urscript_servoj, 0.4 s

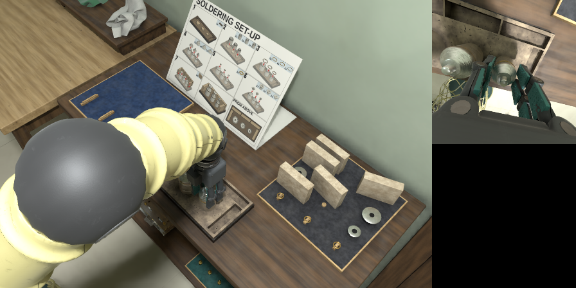R joints 156 28 2 120 -42 -42 33, 611 -356 87, 0 0 -100, -17 -98 0, 42. Torso joints 505. Camera 199 -687 977, 49 36 -79, 60 -80 0
servoj([2.7276, 0.4943, 0.0304, 2.1003, -0.7283, -0.7357, 0.5778])
rq_move(160)
set_torso([0.505])

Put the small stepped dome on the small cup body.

servoj([2.7250, 0.4939, 0.0290, 2.1016, -0.7298, -0.7303, 0.5787])
rq_move(169)
